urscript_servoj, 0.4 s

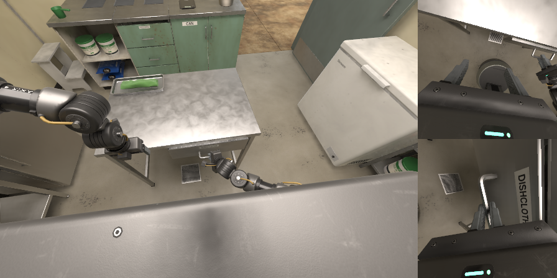R joints 8 17 -61 85 17 -39 -46, 456 -58 728, 64 27 -71, 74 2 67, 12. L joints 97 37 -124 134 -64 -25 4, 400 258 977, 17 0 -99, 3 -100 1, 80. Torso joints 856. Base. Head -7 60. Camera 116 -8 1535, 49 -6 -87, -12 -99 0
servoj([0.1471, 0.2892, -1.0661, 1.4862, 0.2979, -0.6794, -0.8107]) # right
rq_move(228) # right
servoj([1.6902, 0.6419, -2.1559, 2.3322, -1.1253, -0.4442, 0.0638]) # left
rq_move(69) # left
set_torso([0.856])
set_base([0.000, 0.000, 0.0000])
set_head([-0.1216, 1.0503])

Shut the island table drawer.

servoj([0.1634, 0.2810, -1.0565, 1.4674, 0.2831, -0.6759, -0.8037]) # right
rq_move(242) # right
servoj([1.6906, 0.6415, -2.1565, 2.3357, -1.1263, -0.4466, 0.0676]) # left
set_base([0.000, 0.000, 0.0001])
